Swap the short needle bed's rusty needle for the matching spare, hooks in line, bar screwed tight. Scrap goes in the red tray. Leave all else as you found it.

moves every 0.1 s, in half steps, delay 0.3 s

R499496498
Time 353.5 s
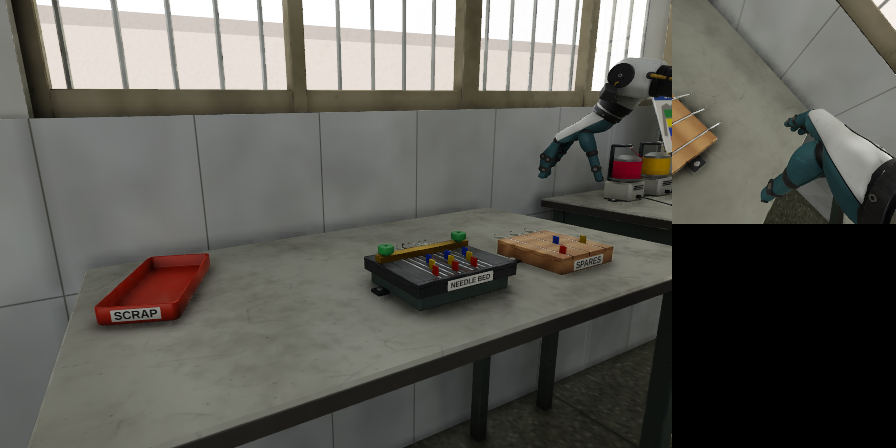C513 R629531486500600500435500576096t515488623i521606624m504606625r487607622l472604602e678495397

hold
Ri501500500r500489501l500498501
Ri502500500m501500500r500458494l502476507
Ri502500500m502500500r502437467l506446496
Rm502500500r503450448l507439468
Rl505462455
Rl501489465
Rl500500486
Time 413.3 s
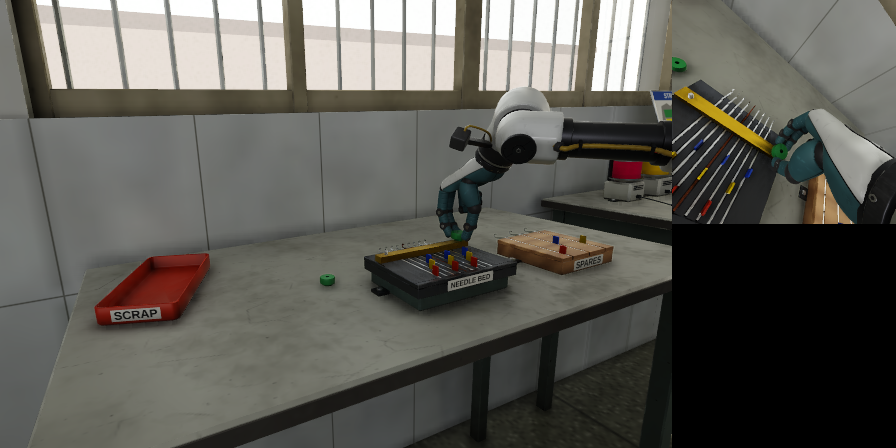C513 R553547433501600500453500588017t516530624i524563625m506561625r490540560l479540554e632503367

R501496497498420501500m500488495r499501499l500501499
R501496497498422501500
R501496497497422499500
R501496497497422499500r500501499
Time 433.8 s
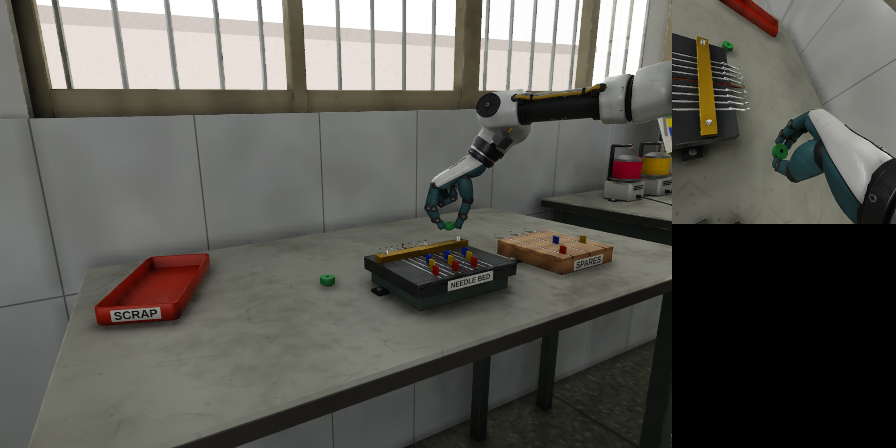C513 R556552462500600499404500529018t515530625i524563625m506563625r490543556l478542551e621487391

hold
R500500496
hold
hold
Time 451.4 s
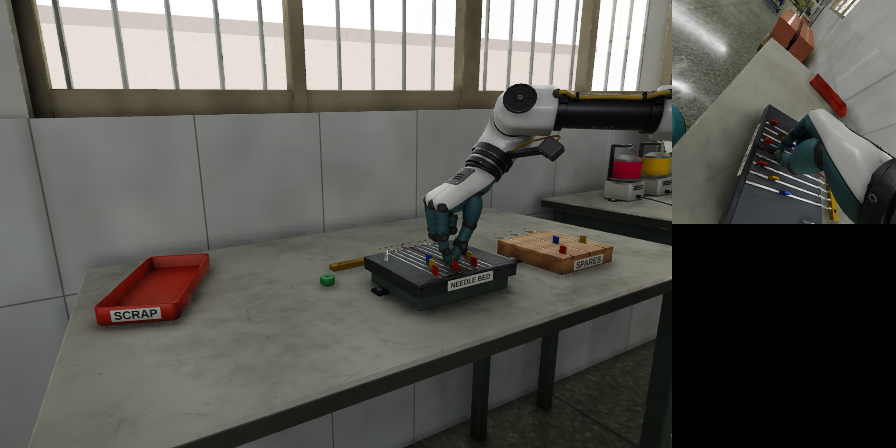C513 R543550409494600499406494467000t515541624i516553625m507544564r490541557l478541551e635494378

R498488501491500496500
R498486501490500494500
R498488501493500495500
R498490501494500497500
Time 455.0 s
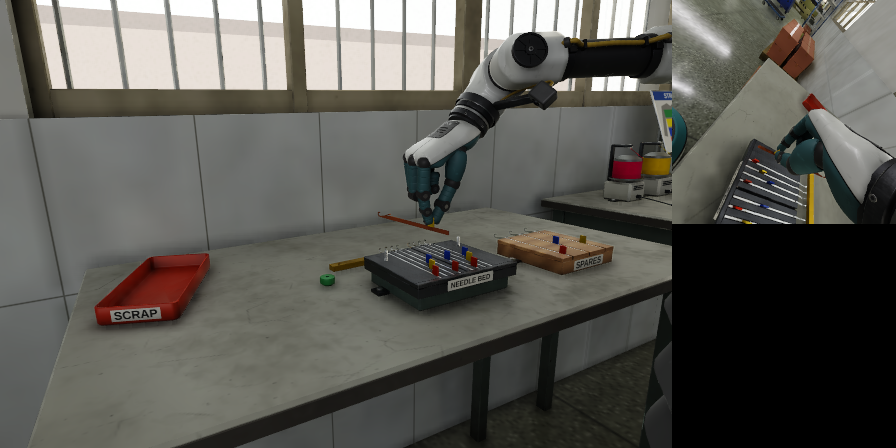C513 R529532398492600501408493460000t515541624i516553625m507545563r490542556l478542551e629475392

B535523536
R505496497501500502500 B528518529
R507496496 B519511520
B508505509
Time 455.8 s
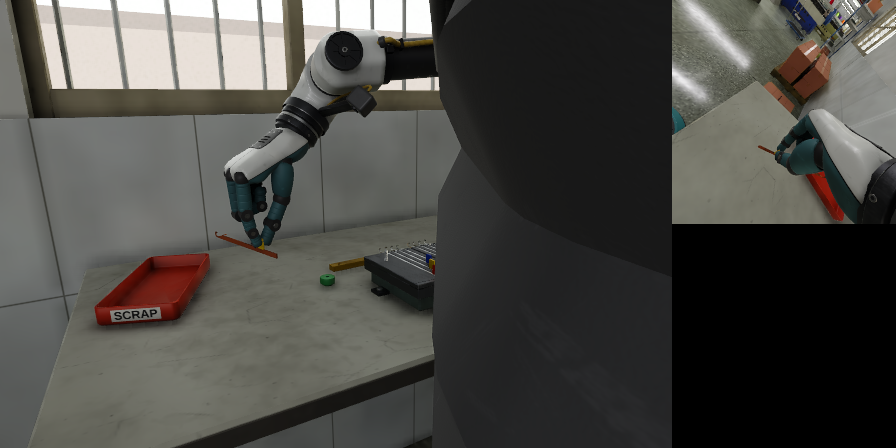C513 R475532380493600500418494443000t515541624i516553625m507545563r490542556l478542551e577472395

hold
hold
hold
hold
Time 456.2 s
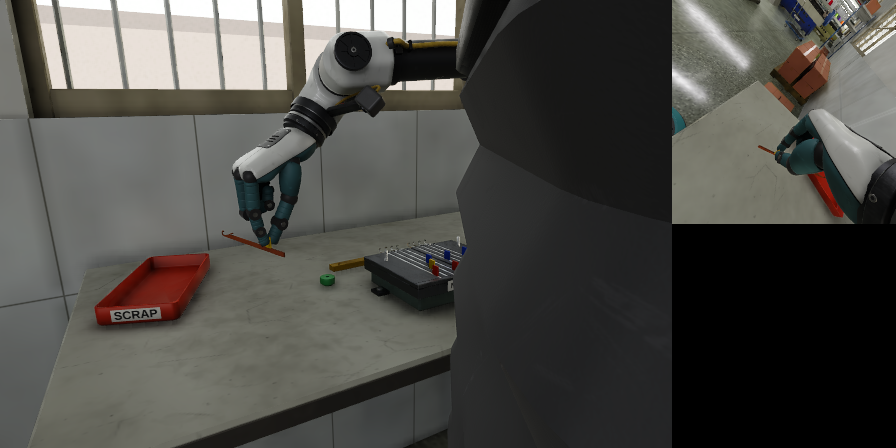C513 R477532380492600500418493443000t515541624i516553625m507545563r490542556l478542551e577473394

Rt503511496r500501500
hold
R496498497
R484498504500504500500
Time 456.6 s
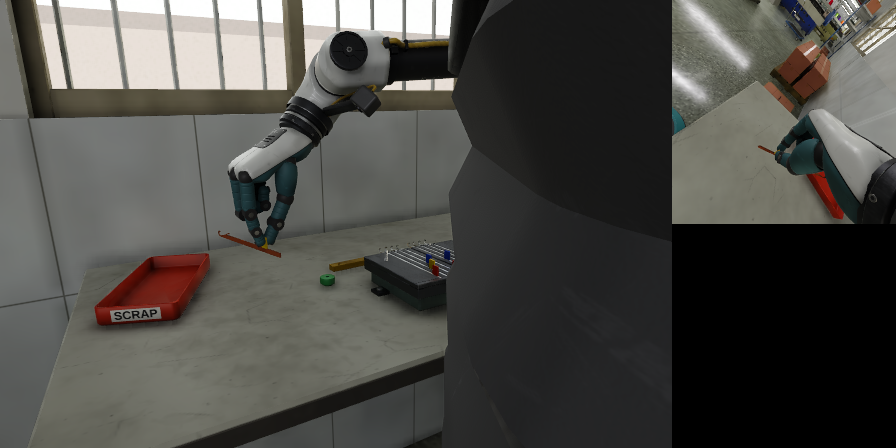C513 R476532380492600500418494443000t515541624i516553625m507545563r490542556l478542551e577473394

R467500514502508499500
R440504529502514499500
R418506539503518498500
R404508545503522498500
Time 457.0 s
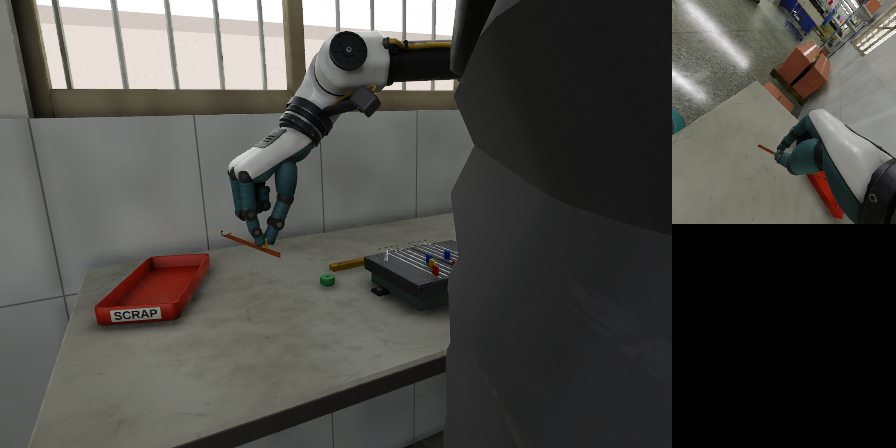C513 R476532380492600500418493444000t516541624i516553625m507545563r490543556l478542551e576475393

R399508545503524496500
R400508547503524496500
R401506548505524497500
R399508549505524497500
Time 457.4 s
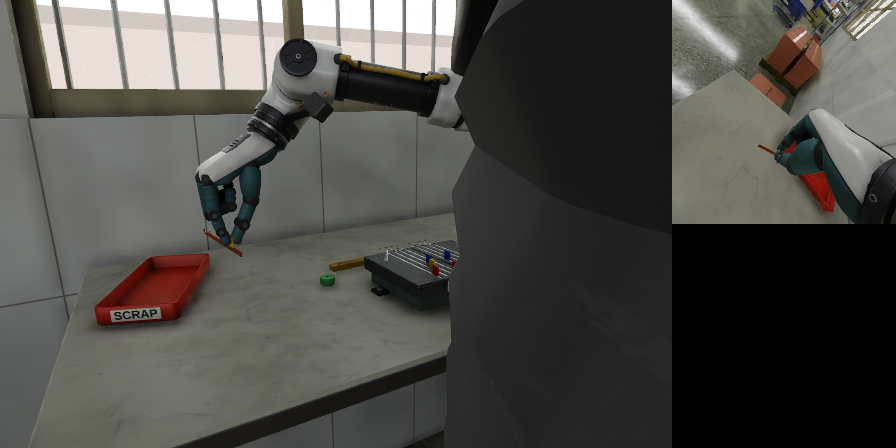C513 R463534387493600502412495452000t516541624i516553625m507545563r490543556l478542551e561494381

R403514547503524498500
R421538539504518500500
R443566529504514500500
R470580517
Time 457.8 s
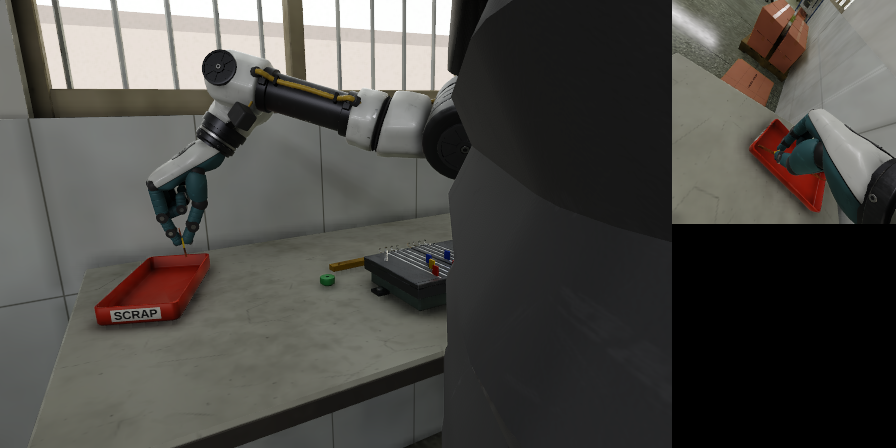C513 R440536398497600504405498469000t516541624i516553625m507545563r490543556l478542551e534500370

R490574508503506501500
R504554503
R504534500t501511496
R503522501
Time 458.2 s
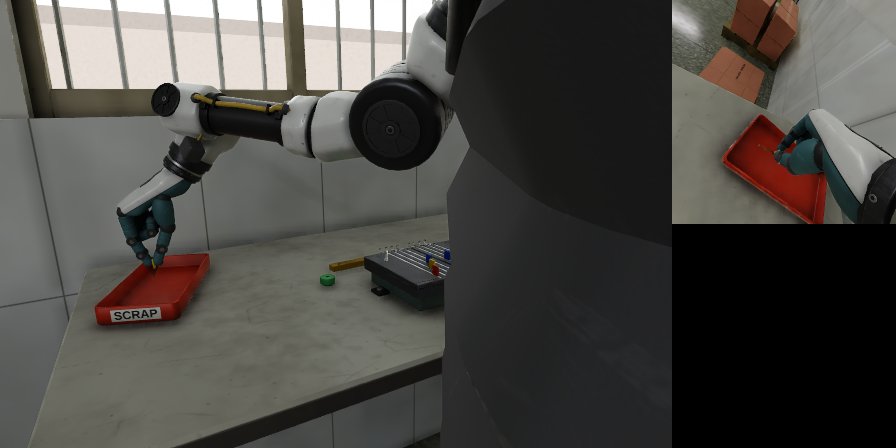C513 R428546403498600505402499478000t516541624i516553625m507545563r490543556l478542551e517496365

R502518499
hold
hold
hold
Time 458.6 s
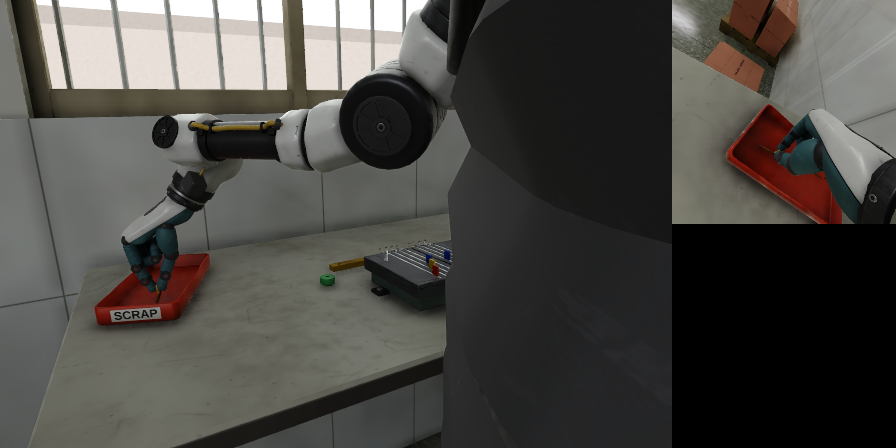C513 R427557404498600505402499480000t515541624i516553625m507545563r490543556l478542551e515496363

hold
hold
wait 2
R503496498
hold
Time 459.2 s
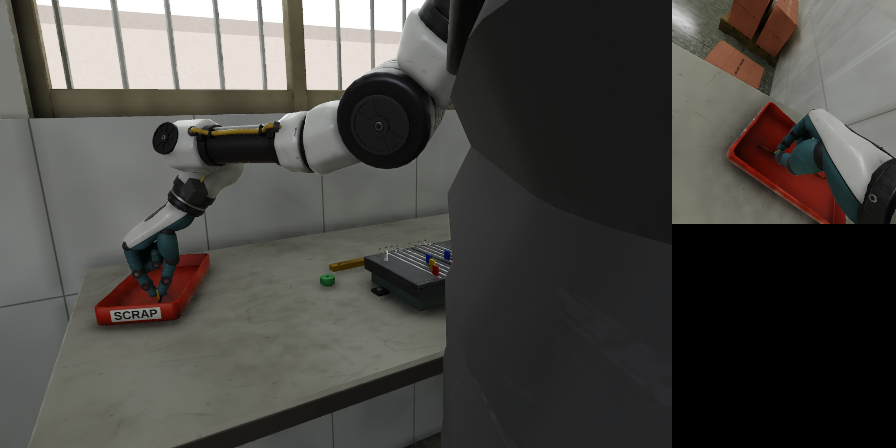C513 R427559404498600506402499480000t515541624i516553625m507545563r490543556l478542551e515495363

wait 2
Rt501506498i501493498
Rt500501500i500499500
Rt500498500i500502500
Rt500496500i500504500
Rt500492499i499507499m500500502r500499502l500499501
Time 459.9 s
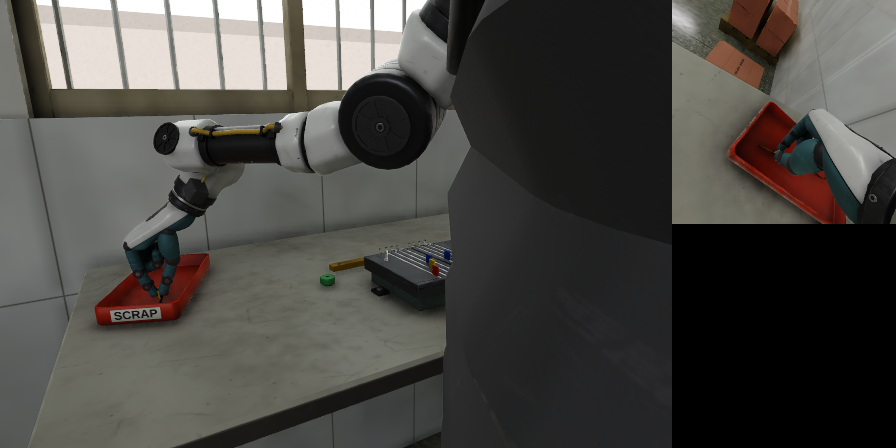C513 R428559404498600506402499480000t515541624i516554626m507545563r490543556l478542551e515496363

Rt500492500i499507500r500497503l500499503
Rt500495500m500499507r500498506l501498506
Rm500499504r500500505
R501488497r500500503l500500502
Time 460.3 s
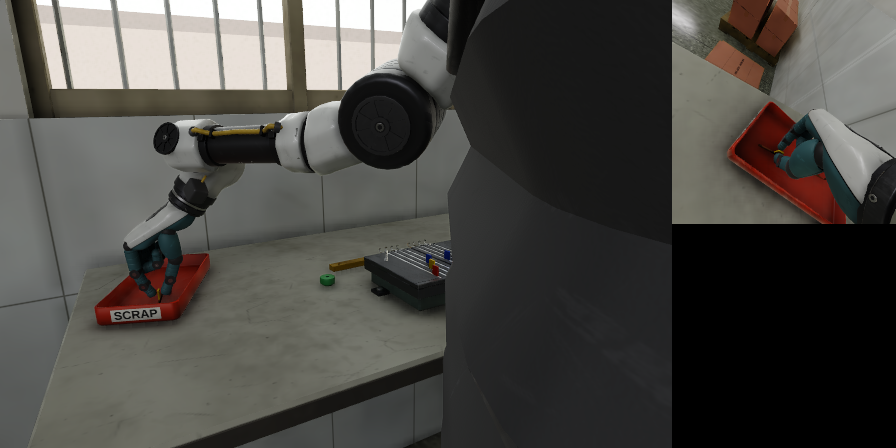C513 R427559404498600506402499480002t515535624i516559625m507545564r490542557l478541551e515496363

R501472497m500499504r500500502l500500502
R501454497r500500502
R503442498499498498500r500500502
R503428498496498497500m499501502r500500502l500500502
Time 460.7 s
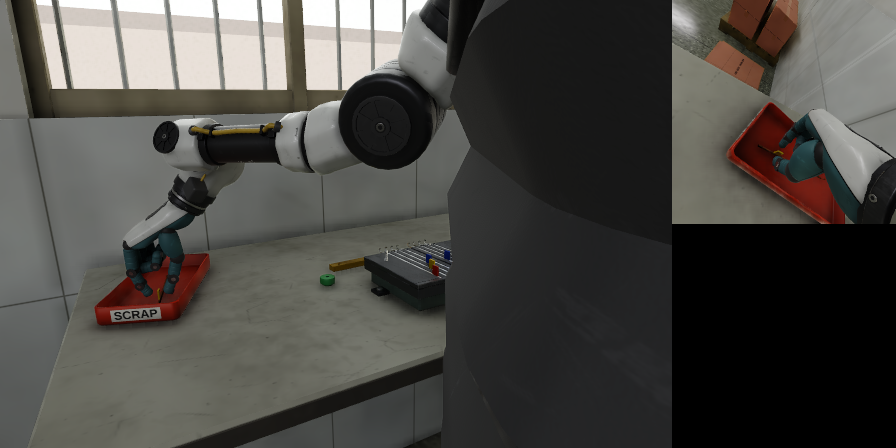C513 R427558404498600506402499480006t515532624i515563626m507543569r490541562l478540556e515496363

R502418499492500498500
R502420499492500498500l501500501
R502434499495500498500r500499501
R501456497m500500501
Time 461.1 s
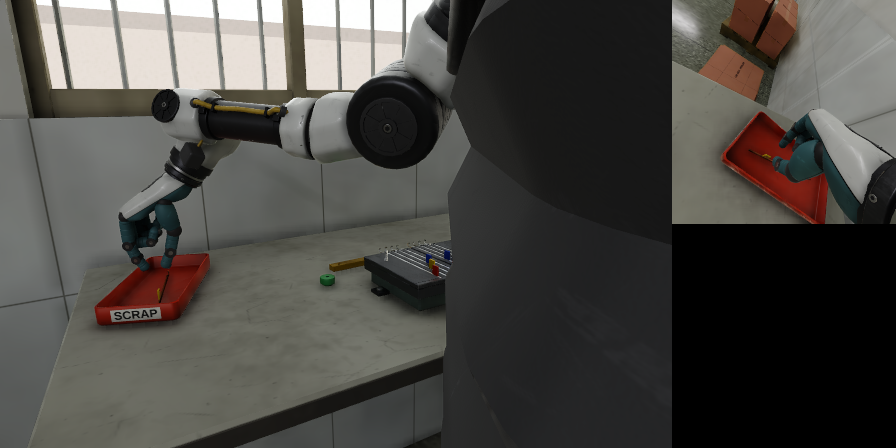C513 R427546404499600504402500479006t515531624i515563626m506543573r490541565l478539559e517496365

R501478497497500499500
hold
hold
hold
